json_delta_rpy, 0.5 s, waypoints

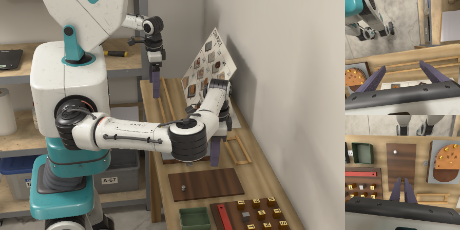R 460 -152 94, 0 0 -100, 18 98 0, 12. L 344 315 127, 0 0 -100, 5 100 0, 120. Base. Camera 102 -1215 957, 17 83 -53, 98 -20 0

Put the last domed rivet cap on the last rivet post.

{"right": {"position": {"x": -31.8, "y": 110.6, "z": 2.3}, "rotation": {"roll": 0.2, "pitch": 0.0, "yaw": 0.0}, "grip": 0.00}, "left": {"position": {"x": 0.2, "y": -0.1, "z": 0.2}}, "base": {"forward": -0.1, "left": 0.0, "turn_left": 0.0}}
